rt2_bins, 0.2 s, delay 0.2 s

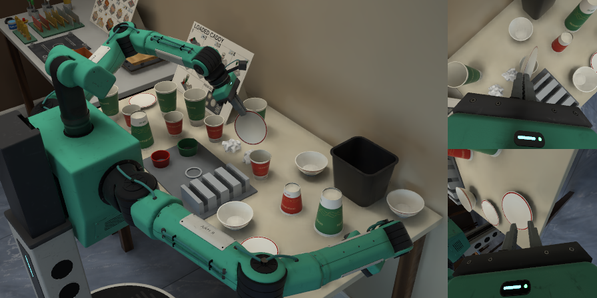R 437 -607 73, -20 60 -78, 23 -74 -63, 22. L 580 -67 251, 36 -36 -86, -83 -55 -11, 2. Camera -394 -1207 1191, 50 64 -59, 77 -64 -5

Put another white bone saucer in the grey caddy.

0 128 128 128 128 128 128 204 103 124 108 142 116 94 255
